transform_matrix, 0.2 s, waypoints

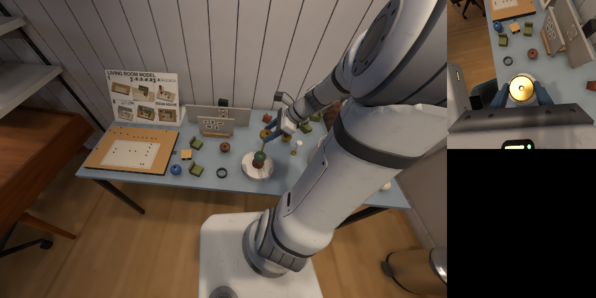R 424 -50 267, 16 48 -86, 95 -30 1, 52. Base. Camera -2 146 752, 60 -3 -80, -6 -100 0
matrix: 0.257 0.953 0.163 0.424 0.826 -0.304 0.475 -0.050 0.502 0.013 -0.865 0.267; gripper: 0.052
base: 0.000 0.000 0.000

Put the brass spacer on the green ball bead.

matrix: 0.257 0.953 0.163 0.424 0.826 -0.304 0.475 -0.050 0.502 0.013 -0.864 0.262; gripper: 0.043
